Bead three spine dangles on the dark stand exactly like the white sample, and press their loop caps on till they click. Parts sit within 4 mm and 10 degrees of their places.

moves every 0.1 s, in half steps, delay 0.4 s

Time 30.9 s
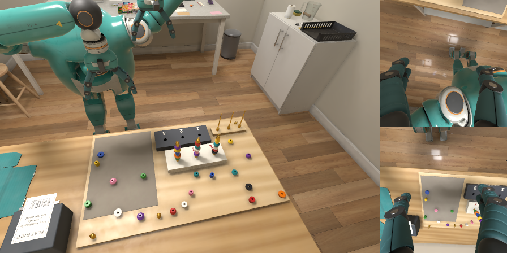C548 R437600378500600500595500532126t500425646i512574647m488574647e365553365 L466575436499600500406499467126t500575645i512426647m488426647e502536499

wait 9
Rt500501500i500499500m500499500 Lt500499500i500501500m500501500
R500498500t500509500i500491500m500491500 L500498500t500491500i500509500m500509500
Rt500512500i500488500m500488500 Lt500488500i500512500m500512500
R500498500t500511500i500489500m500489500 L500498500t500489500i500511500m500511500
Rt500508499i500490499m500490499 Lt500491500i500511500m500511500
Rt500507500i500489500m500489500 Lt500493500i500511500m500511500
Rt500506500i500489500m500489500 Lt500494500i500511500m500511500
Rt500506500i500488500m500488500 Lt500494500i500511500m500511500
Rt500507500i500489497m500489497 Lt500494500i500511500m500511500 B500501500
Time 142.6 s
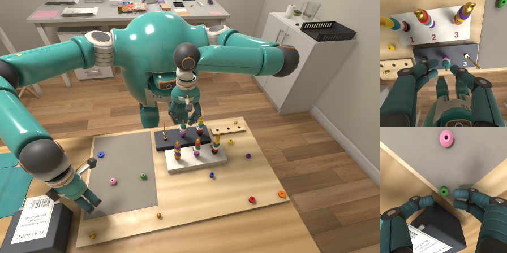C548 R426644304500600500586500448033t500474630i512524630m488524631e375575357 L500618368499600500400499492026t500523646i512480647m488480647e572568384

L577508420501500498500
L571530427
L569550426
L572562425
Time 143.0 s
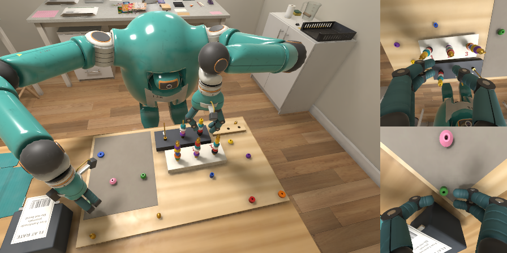C548 R426644304500600500586500448033t500474630i512524630m488524631e375575357 L516610351499600500400499492033t500525645i512475646m488476647e579567389

L572568425
L572570425
L572570425
L567564428
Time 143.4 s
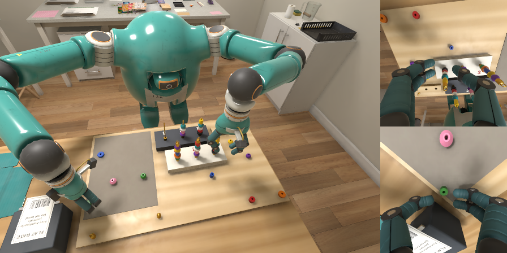C548 R426644304500600500586500448033t500474630i512524630m488524631e375575357 L532618334499600501400499492033t500525645i512475646m488476647e581571390

L555552441
L539538459
L519520478
L504506493499502498500
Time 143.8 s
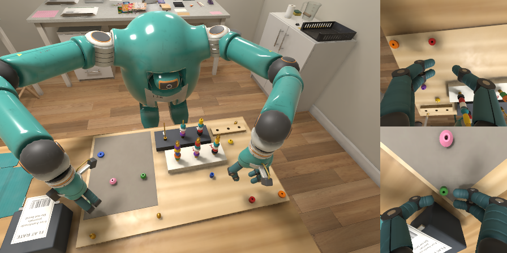C548 R426644304500600500586500448033t500474630i512524630m488524631e375575357 L547633318499600501400499492033t500525645i512475646m488476647e578579387

hold
hold
hold
hold
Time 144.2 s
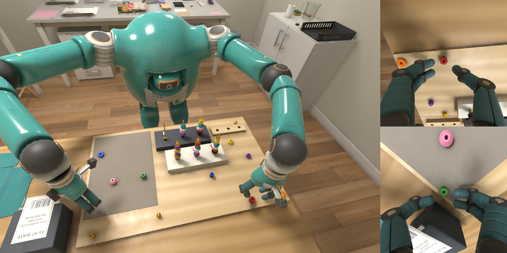C548 R426644304500600500586500448033t500474630i512524630m488524631e375575357 L555640310499600500400499492033t500525645i512475646m488476647e573583383

L501522498t500496500i500504500m500505500
L499542498
L498544499t500496500i500504500m500505500
L500530500t500496500i500504500m500505500
L502516501t500496500i500504500m500505500
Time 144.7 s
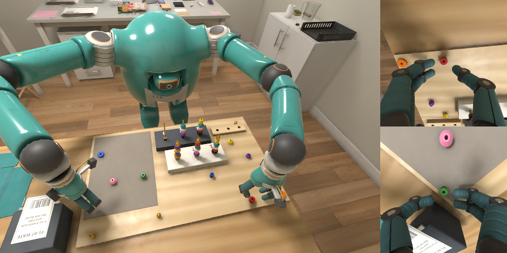C548 R426644304500600500586500448033t500474630i512524630m488524631e375575357 L554640310500600500400500493033t500525645i512475646m488476647e573583383

L500506500t500496500i500504500m500505500
Lt500496500i500504500m500505500
Lt500496500i500504500m500505500
Lt500496500i500504500m500505500
